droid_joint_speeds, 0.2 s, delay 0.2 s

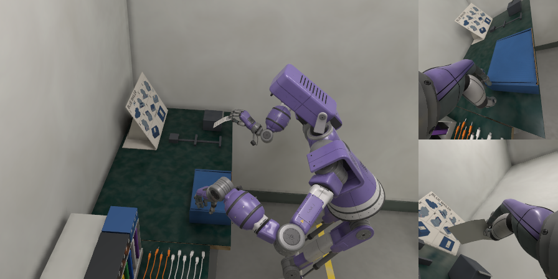R joints 73 88 -98 122 122 95 -51, 439 -471 952, 79 -53 -32, 31 -10 94, 0, tips 15 43 123, 20 54 125, 4 53 125, -13 48 121. L joints 80 55 -43 104 82 -71 -17, 525 193 926, 1 0 -100, -58 82 0, 31, tips 16 -24 124, 21 -70 126, 4 -70 125, -12 -71 122. Torso joints 393. Base. Camera 499 1317 2065, 2 -82 -58, -100 -6 4

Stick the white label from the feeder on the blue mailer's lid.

[0.02, -0.69, -0.02, 0.17, -0.20, 0.50, -0.87, 1.00, 0.000, 0.000, 0.000, 0.000, 0.000, 0.000, 0.000, 0.000, 0.000, 0.000, 0.000, 0.000, 0.00, 0.00, 0.00, 0.01, 0.00, 0.00, 0.01, 0.67, 0.000, 0.000, 0.000, 0.000, 0.000, 0.000, 0.000, 0.000, 0.000, 0.000, 0.000, 0.000, 0.000, 0.000, 0.000, 0.00]
